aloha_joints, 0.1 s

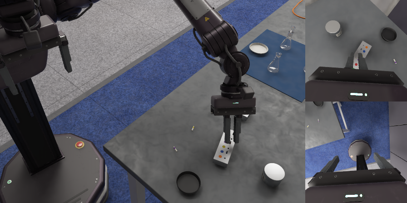R joints 148 3 -102 89 -84 58 173, 372 51 294, 0 0 -100, 0 -100 0, 110. L joints -48 123 19 79 -20 31 93, 624 436 45, 48 -31 -82, -54 -84 0, 14. Torso joints 639. Camera 896 -31 715, -56 40 -72, 58 81 0
[-0.833, 2.144, 0.324, 1.386, -0.350, 0.550, 1.623, 0.12, 2.584, 0.047, -1.785, 1.550, -1.464, 1.012, 3.014, 1.00, 0.639]

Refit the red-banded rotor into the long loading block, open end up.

[-0.850, 2.141, 0.327, 1.383, -0.337, 0.542, 1.621, 0.12, 2.584, 0.047, -1.785, 1.550, -1.464, 1.012, 3.014, 1.00, 0.639]
